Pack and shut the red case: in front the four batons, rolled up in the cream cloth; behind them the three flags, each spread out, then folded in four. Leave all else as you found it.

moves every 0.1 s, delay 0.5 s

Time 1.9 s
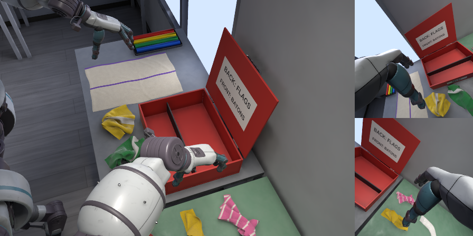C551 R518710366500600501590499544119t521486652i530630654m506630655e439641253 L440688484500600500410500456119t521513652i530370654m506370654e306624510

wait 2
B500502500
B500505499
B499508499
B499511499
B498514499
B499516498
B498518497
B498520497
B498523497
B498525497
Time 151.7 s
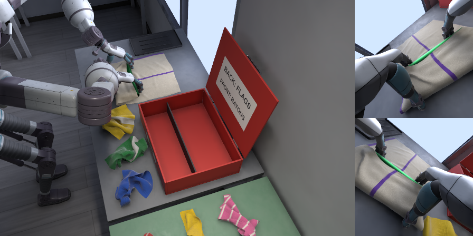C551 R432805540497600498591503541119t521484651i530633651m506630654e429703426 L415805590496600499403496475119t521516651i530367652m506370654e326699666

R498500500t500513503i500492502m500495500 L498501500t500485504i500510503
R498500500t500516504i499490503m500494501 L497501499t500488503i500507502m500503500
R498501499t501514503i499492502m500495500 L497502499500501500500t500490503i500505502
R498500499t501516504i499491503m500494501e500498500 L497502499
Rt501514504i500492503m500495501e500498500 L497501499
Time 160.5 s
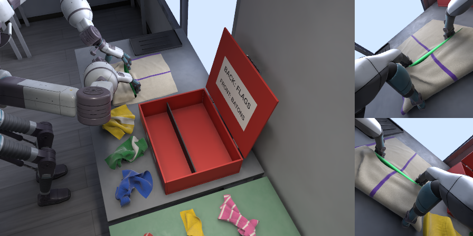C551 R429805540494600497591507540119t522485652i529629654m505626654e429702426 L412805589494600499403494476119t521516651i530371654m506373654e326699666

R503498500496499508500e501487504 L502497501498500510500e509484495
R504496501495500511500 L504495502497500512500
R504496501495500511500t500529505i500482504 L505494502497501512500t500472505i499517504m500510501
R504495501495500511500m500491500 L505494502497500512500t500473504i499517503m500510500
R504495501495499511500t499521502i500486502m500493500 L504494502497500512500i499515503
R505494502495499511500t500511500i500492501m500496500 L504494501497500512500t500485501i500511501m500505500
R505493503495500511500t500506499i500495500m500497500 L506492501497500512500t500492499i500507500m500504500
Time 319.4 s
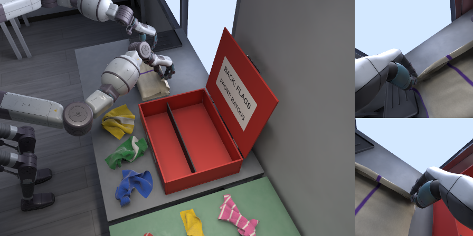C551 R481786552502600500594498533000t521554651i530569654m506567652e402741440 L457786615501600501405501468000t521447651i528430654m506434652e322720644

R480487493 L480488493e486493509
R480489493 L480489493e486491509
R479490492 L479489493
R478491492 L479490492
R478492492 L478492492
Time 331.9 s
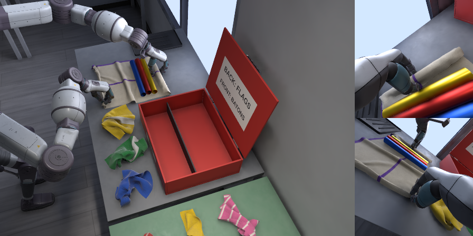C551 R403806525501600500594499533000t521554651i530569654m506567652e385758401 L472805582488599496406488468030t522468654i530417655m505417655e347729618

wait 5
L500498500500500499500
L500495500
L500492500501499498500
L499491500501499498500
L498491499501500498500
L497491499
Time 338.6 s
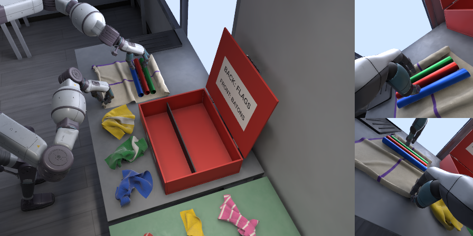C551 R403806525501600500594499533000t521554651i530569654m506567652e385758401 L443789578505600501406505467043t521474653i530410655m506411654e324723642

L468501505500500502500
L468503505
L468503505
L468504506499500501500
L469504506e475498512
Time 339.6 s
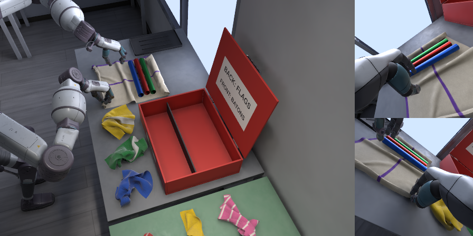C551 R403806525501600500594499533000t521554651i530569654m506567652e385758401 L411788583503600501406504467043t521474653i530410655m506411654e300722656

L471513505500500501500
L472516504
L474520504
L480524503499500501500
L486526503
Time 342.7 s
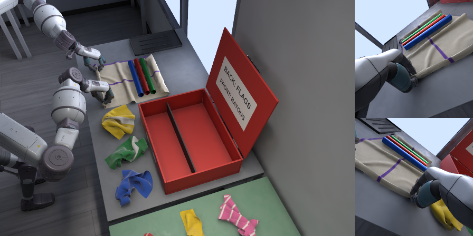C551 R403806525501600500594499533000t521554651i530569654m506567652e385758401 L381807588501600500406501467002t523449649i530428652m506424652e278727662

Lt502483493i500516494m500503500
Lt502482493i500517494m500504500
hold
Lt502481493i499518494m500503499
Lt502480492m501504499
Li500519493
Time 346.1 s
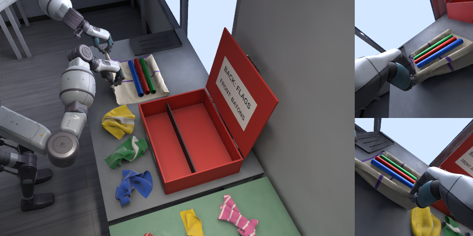C551 R422776532501600500594499533000t521554651i530569654m506567652e395743409 L400777594501600500406501467000t522448650i529428654m506433651e287715661

R516488506 L516487506e509495497
R517488506 L516488506
R517488506 L517489506
R518490506 L518489506
R518491506 L518491506
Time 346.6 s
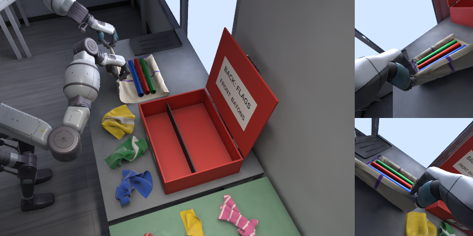C551 R429769534501600500594499533000t521554651i530569654m506567652e397739412 L407770597501600501406501467000t522448650i529428654m506433651e291711660

R518492507 L518492506
R519492507 L518492507
R519493507e504493508 L519493507e511495496
R517494506e504492508 L518494506
R511496503 L512496503
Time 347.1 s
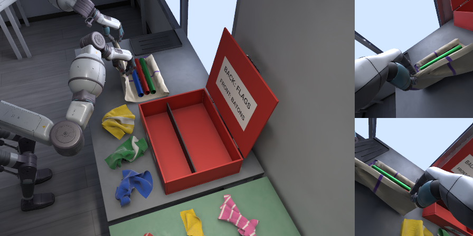C551 R437764537501600500594499533000t521554651i530569654m506567652e399737417 L416764600501600500406501467000t522448650i529428654m506433651e296709658

R505498501
hold
hold
hold
hold
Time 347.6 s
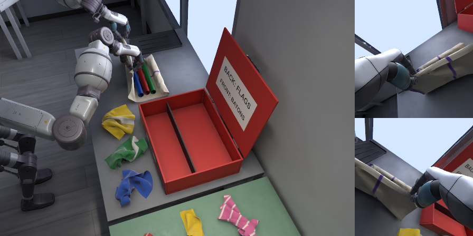C551 R446760540500600500594500533000t521554651i530569654m506567652e401734421 L425760603501600500406501467000t522447650i529428654m506433651e302708656

hold
hold
hold
hold
hold
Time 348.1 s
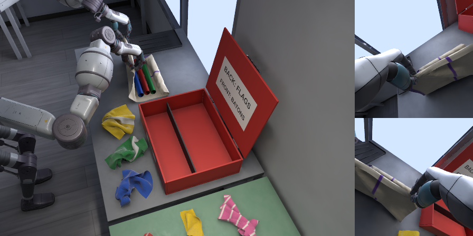C551 R447760540501600500594499533000t521554651i530569654m506567652e401734421 L425760603501600501406501467000t522447650i529428654m506433651e302708656

R501498501 L501499501
R502496501 L502498501
R502494501 L502497501
R502495501 L502497501
R502495501 L502497501
R502495501 L503497501
R503494501 L503497500
R503494501 L503497500
R502495501 L502498501
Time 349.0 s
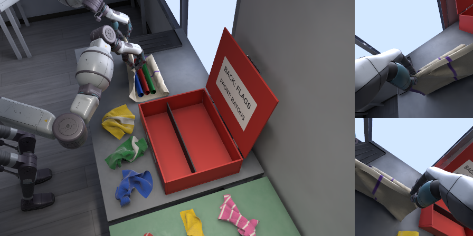C551 R448758541501600500594499533000t521554651i530569654m506567652e401733421 L426759603501600501406501467000t522447650i529428654m506433651e302707656

R502495501 L502498501
R502494501 L502497501
R502494501 L502497500
R502495501 L502497501
R502495501 L502497501
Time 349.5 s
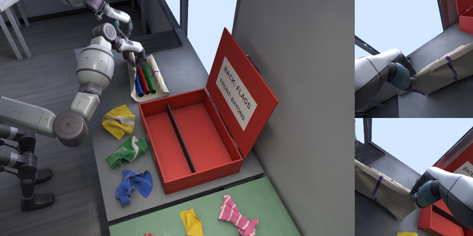C551 R449756541501600500594499533000t521554651i530569654m506567652e402732422 L427758604501600501406502467000t522447650i529428654m506433651e303707656

R502494501 L503497501
R502494501 L503498501
R503495501 L502498501
R503496501 L502497501
hold
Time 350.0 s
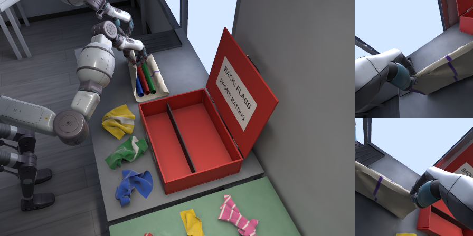C551 R450753542501600500594499533000t521554651i530569654m506567652e402730423 L428756604501600501406502467000t522447650i529428654m506433651e303707656

hold
hold
R500499500
hold
hold
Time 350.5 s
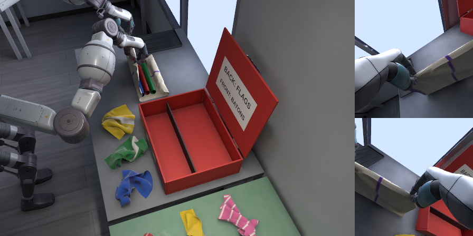C551 R451751542501600500594499533000t521554651i530569654m506567652e403729425 L429755604501600501406502467000t522447650i529428654m506433651e304706655

hold
hold
hold
hold
hold
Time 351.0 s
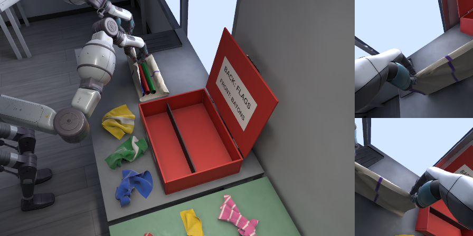C551 R451750542501600500594499533000t521554651i530569654m506567652e403729425 L429755604501600501406502467000t522447650i529428654m506433651e304706655

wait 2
R501499500 L501499501
R502498500 L502498501
R503497501 L502498501
R503497501 L502498500
R502497501 L502498500
R502497501 L502497500
R502497501 L502497501
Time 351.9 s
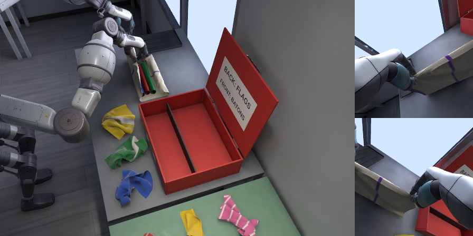C551 R451750542501600500594499533000t521554651i530569654m506567652e403729425 L430755605501600501406502467000t522448650i529428654m506433651e304706655

R503496501 L502497501
R503496501 L502498501
R503497501 L502498500
R502497501 L503498501
R502497501 L503498501
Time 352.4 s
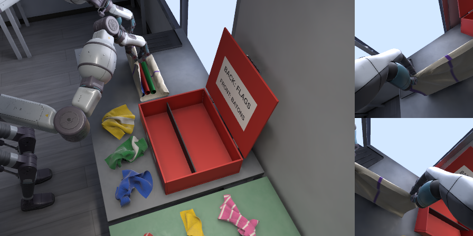C551 R453749543501600500594499533000t521554651i530569654m506567652e403728426 L431754605501600501406502467000t522448650i529428654m506433651e305706655

R502497501 L502498501
R503497501 L502498500
R503497501 L502497500
R503497501 L502497500
R502497501 L502497501
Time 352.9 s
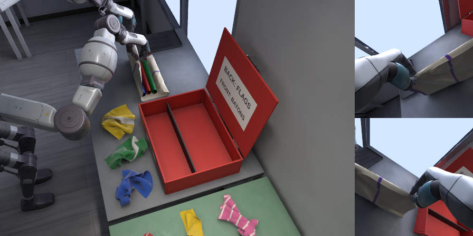C551 R454747543501600500594499533000t521554651i530569654m506567652e404727427 L432753605501600501406501467000t522448650i529428654m506433651e306705654

R502497501 L502498501
R502497501 L502498501
R503497500e501495500 L502498501
R503497500 L502497501
R503497500 L502497501
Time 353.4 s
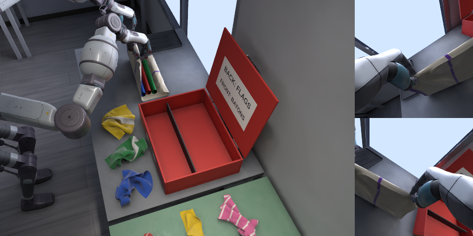C551 R455745544501600500594499533000t521554651i530569654m506567652e404727428 L433752606501600501406501467000t522448650i529428654m506433651e307705654

R502497501 L502497501
R502496501 L502498501e500495500
R502498501 L502499501
hold
hold
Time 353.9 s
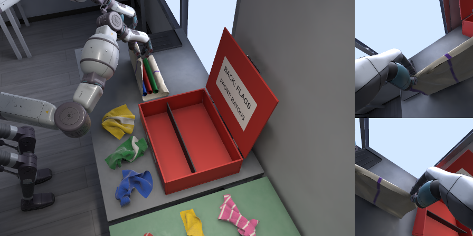C551 R457744544501600500594499533000t521554651i530569654m506567652e404725428 L434750606501600501406502467000t522448650i529428654m506433651e307705654

hold
hold
hold
R500498500 L500499500
R501497500 L501499500
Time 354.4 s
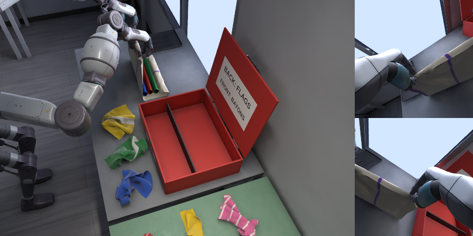C551 R457743544501600500594499533000t521554651i530569654m506567652e405725429 L435750606501600501406502467000t522448650i529428654m506433651e308704653

R501496501 L501498500
R502496501 L501499501
R502496501 L502499501
R502496500 L502499501
R501496500
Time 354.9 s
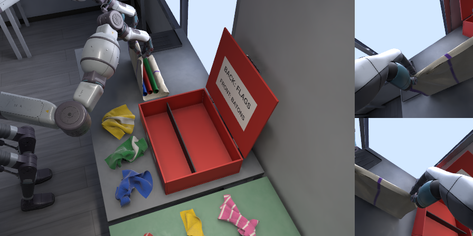C551 R457743544501600500594499533000t521554651i530569654m506567652e405724429 L435750606501600501406502467000t522448650i529428654m506433651e308704653

R501496500 L501498500
R500496500 L501497500
R500497500 L501497500
R500497501 L501497500
R501497501 L501497500
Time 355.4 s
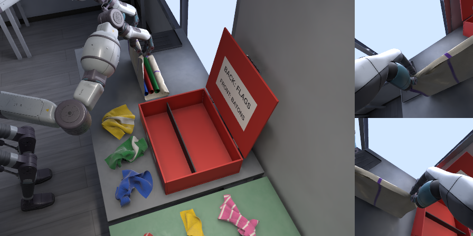C551 R458741545501600500594499533000t521554651i530569654m506567652e405723430 L436749607501600501406502467000t522448650i529428654m506433651e308703653

R501496501 L501497501
R501496500 L501497501
R500496500 L501496500
R500497500 L501496500
R500497500 L500497500
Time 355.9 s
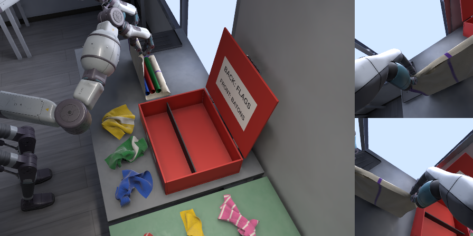C551 R459739545501600500594499533000t521554651i530569654m506567652e405723430 L436748607501600501406502467000t522448650i529428654m506433651e309703653

R501497500 L500497500
R501496500 L501497500
R501497500 L501497500
R500497500 L501497501
R500497500 L501496500
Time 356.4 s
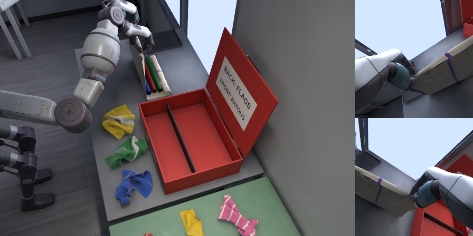C551 R459737545501600500594499533000t521554651i530569654m506567652e405722430 L436746607501600501406502467000t522448650i529428654m506433651e309702653

R500496501 L501496500
R501497501 L500497500
R501497500 L500497501
L501497501
R500498500 L501498500
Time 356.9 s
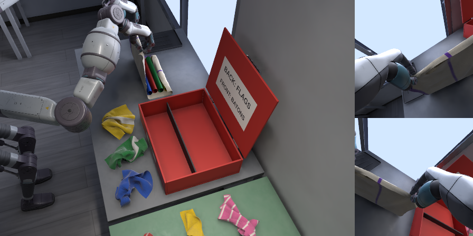C551 R459736545501600500594499533000t521554651i530569654m506567652e405721431 L437745607501600501406502467000t522448650i529428654m506433651e309702652

R500499500
hold
hold
hold
hold
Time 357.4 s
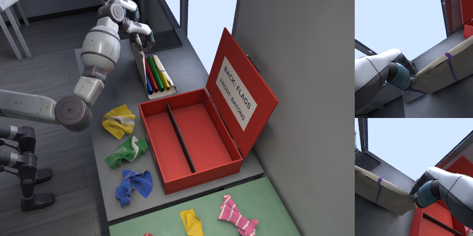C551 R459735545501600500594499533000t521554651i530569654m506567652e405720431 L437743607501600501406502467000t522447650i529428654m506433651e310701652

hold
R498501499 L498501500
R491507497 L492506497
R483514494e497506487 L484512495
R478519492 L480516493
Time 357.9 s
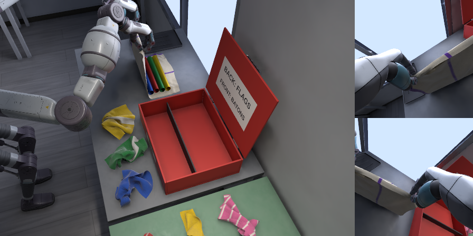C551 R459734545501600500594499533000t521554651i530569654m506567652e406720431 L437743607501600501406502467000t522448650i529428654m506433651e310701652

R477519491 L479516493
R477520492 L480518493
R479521493 L481518494e487504506
R480520493 L482518494
R479521493 L482518493
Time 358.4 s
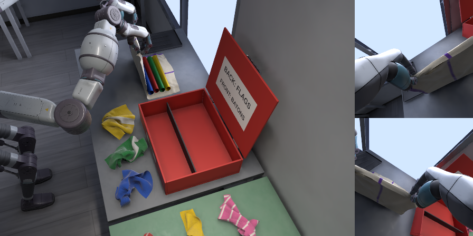C551 R454739543501600500594499533000t521554651i530569654m506567652e405723427 L432747605502600501406502467000t522447650i529428654m506433651e306703654

R479521492 L481520493
R479522492 L481519494
R480522493e495510488 L482519494
R480523494e495510489 L482519494
R481522493e495510489 L482520494
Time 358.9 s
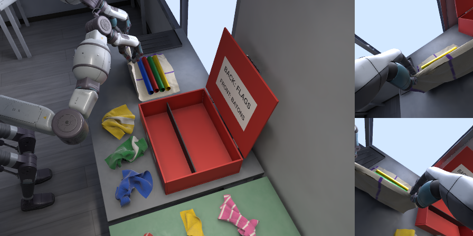C551 R443749539501600500594499533000t521554651i530569654m506567652e402729421 L423756602502600501406502467000t522447650i529428654m506433651e300706657

R480522493e494512490 L483519494
R479523493e494512490 L483520494
R480522493e493512490 L483520494
R481523493e493512490 L483520494
R481523494e493512491 L483520494
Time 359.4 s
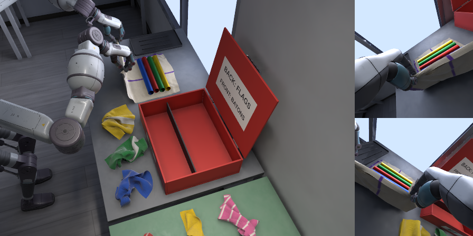C551 R433760536501600500594499533000t521554651i530569654m506567652e399735415 L413766599502600501406502467000t522447650i529428654m506433651e294711659

R481524494e493513491 L483521494
R481523493e493511491 L483521494
R481523493e493511491 L483521494
R481523493e493511492 L483520494
R481523494 L483520495
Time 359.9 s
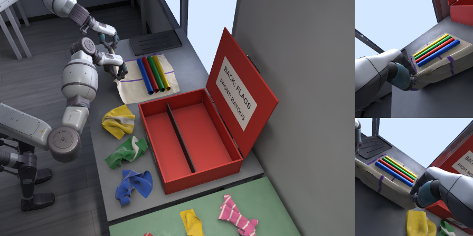C551 R423772532501600500594499533000t521554651i530569654m506567652e396741410 L405776596502600501406502467000t522447650i529428654m506433651e289715661

R481524494 L483521495
R482523494 L483521495e493506501
R482524493 L484521494e494505501
R482524493 L484520494
R482524493 L484521494
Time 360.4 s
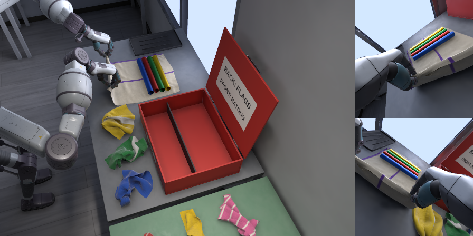C551 R413784529501600500594499533000t521554651i530569654m506567652e392747405 L396786593501600501406502467000t522447650i529428654m506433651e285719662

R482524494e492511493 L484522494
R482524494e492510493 L485522495
R483525494e491511494 L484522495
R484523495e492511494 L485520495
R490515497 L490513497
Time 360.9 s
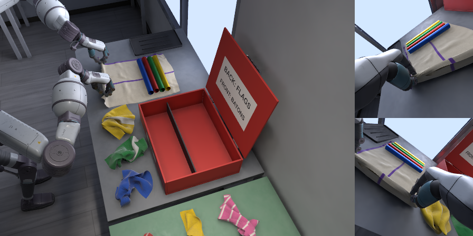C551 R404795526501600500594499533000t521554651i530569654m506567652e388754402 L388797590501600501406501467000t522448650i529428654m506433651e281723662

R496506498
L500500500
hold
hold
hold
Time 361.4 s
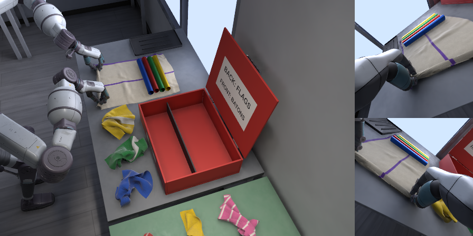C551 R396806523501600500594499533000t521554651i530569654m506567652e384759399 L381807588501600501406501467000t522448650i529428654m506433651e278727662

Rt503522491 Lt503479491
Rt502514495i499488495m500499500 Lt502486495i500514495m500501500
Rt501498500i499499499m500505502 Lt500501500i501504499m500495502
Rt500487502i500506500m500509502 Lt499511502i501497500m500491502
Rt500485502i500507500m499509502 Lt499513502i501496500m500491502
Rt500487502i500507501 Lt500512502i500494500
Rt500495501i500503501m500501501 Lt500505501i500497501m500498501
Rt500499500
Rt500499500i500501500m500502500 Lt500502500i500498500m500498500
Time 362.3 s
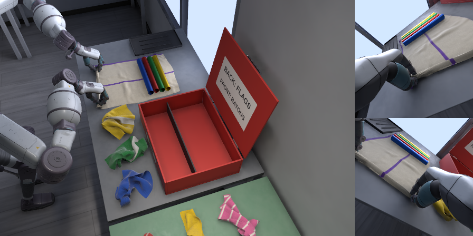C551 R396807523501600500594499533001t521550651i530571654m506572653e384759399 L381807588501600500406501467001t522451651i530428654m506429653e278727662

Rt500495500i500505500m500505500 Lt500506500i500494500m500495500
Rt500492500i500508500m500509500 Lt500509500i500490500m500491500
Rt500492500i500508500 Lt500509500
Rm500505500 Lt500507500
Ri500502500 Li500498500
Lt501500500
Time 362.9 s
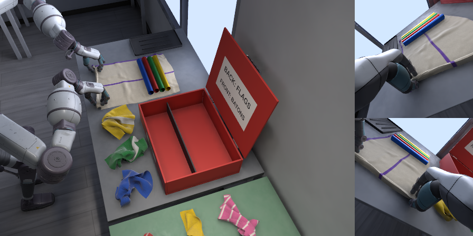C551 R396807523501600500594499533019t521538653i530578655m506578655e384759399 L381806588501600500406501467019t521462653i530422655m506422654e278727662

Lt500499500
Lt500498500
hold
hold
Li500501500
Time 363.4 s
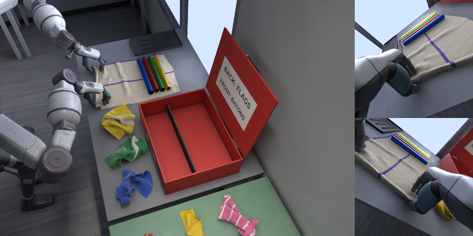C551 R396807523501600500594499533036t521530653i530586655m506587655e384759399 L381806588501600500406501467037t521471653i530413655m506414655e278727662

R501498501 L501498500t500499501
R506487503 L506488502
R514476505 L513477504
R522472507 L521472507t500500499e509486500
R528477509 L525476508t500501499e513486499
R532481511 L530480510
R533484512e510488510 L531485511
R534486513e510488511 L532487511
R535488512e509490511 L533488511
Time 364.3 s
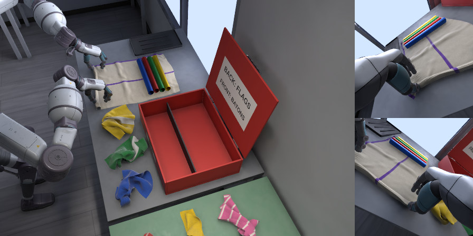C551 R401799525501600500594499533037t521530653i530586655m506587655e386755401 L385799589501600500406501467035t521470654i530414655m506414655e280724662

R535490512e508493512 L533489511
R536491512e508492512 L534490510
R536492512 L534492511
R536494512 L535493511
R536494513 L534495512
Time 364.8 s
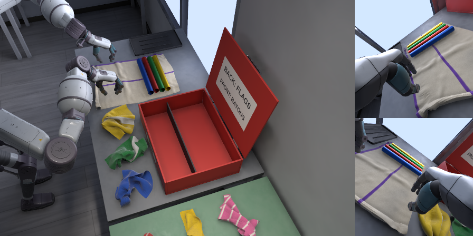C551 R418791530501600500594499533037t521530653i530586655m506587655e391750406 L401791594501600500406501467036t521471653i530414655m506414655e288720661

R536495513 L534495511e520496492
R536496512 L534496511e521496491
R536497512 L535496512e520498491
R537498512 L535498511e521500490
R536499513 L535498512e522499489
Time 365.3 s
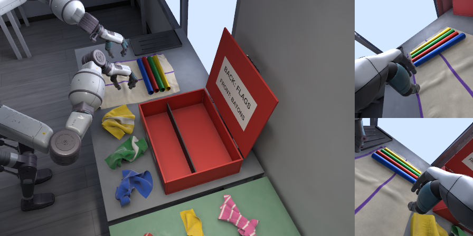C551 R436787537500600500594500533037t521530653i530586655m506587655e395747414 L418787600501600500406501467036t521471653i530414655m506414655e298719657

R536499513 L535499511500500500500e522499488
R536500513 L534500512e522501487
R537501512 L534501512e521502487
R536503513 L535502512e521504486
R536504513 L535504511e524503484
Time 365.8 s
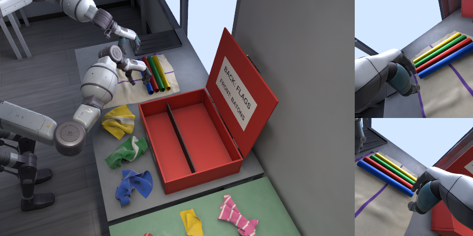C551 R454786543500600500594500533037t521530653i530586655m506587655e398744423 L435786606501600500406501467036t521471653i530414655m506414655e309718652

R537504513 L535505511e523503483
R536506512 L534507511e523504482
R536508512 L533508511e523505481
R535511512 L533510511e524506479
R534513513 L532513510e523507478
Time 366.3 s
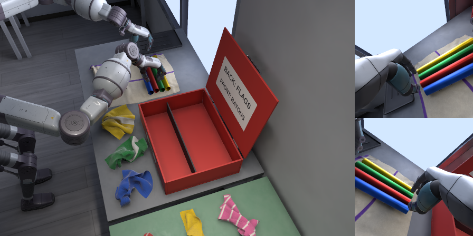C551 R472787549500600500594500533037t521530653i530586655m506587655e401742434 L453786612500600500406500467036t521471653i530414655m506414655e321719645

R532516512 L531517510
R530521510 L528522509
R524527508 L522527507
R517531506 L515530504
R508523503 L507521503
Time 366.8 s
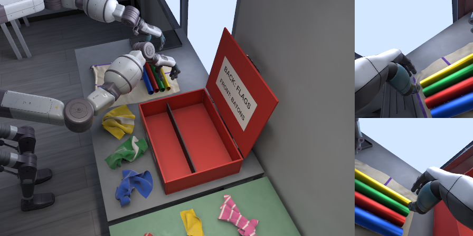C551 R490791555500600500594500533037t521530653i530586655m506587655e402740449 L470790617500600500406500467036t521471653i530414655m506414655e333721634

L502508501
hold
hold
R500501500 L500500500
R501503500 L500503500
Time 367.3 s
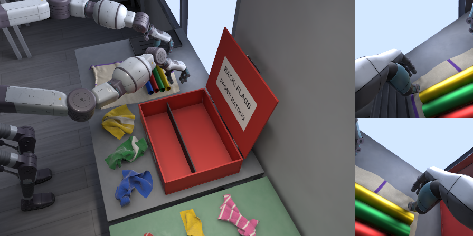C551 R501803559500600500594500533037t521530653i530586655m506587655e400743462 L480803620500600500406500467036t521471653i530414655m506414655e342728624

R500505500 L500505500
R499507500e500500500 L498507500
R498507500 L498506499
R499506499 L498506499
R498505499 L499505499
